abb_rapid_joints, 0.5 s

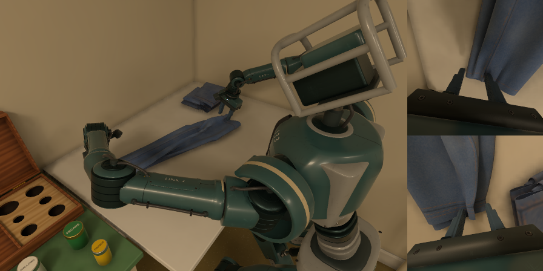R joints 109 48 -122 94 -89 61 -42, 545 -273 814, 26 0 -97, 97 -5 26, 44. L joints 100 42 -114 67 -85 58 -69, 646 327 816, 36 0 -93, -93 8 -36, 44. Torso joints 263. Base. Camera -88 558 1465, 54 -59 -60, -73 -68 1
T_ROB_R: MoveAbsJ [109.5,47.7,-121.8,94.2,-88.6,61.4,-42.1], vmax, fine, tool0;
T_ROB_R: g_MoveTo 43.6;
T_ROB_L: MoveAbsJ [99.9,41.5,-114.0,67.0,-85.3,57.8,-68.7], vmax, fine, tool0;
T_ROB_L: g_MoveTo 44.5;
Set_torso [262.6];
Set_base [0.0,0.0,0.0];

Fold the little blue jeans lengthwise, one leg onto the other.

T_ROB_R: MoveAbsJ [107.2,44.9,-120.4,87.6,-86.6,61.0,-45.8], vmax, fine, tool0;
T_ROB_R: g_MoveTo 32.4;
T_ROB_L: MoveAbsJ [97.6,36.8,-112.4,58.4,-84.0,57.1,-72.5], vmax, fine, tool0;
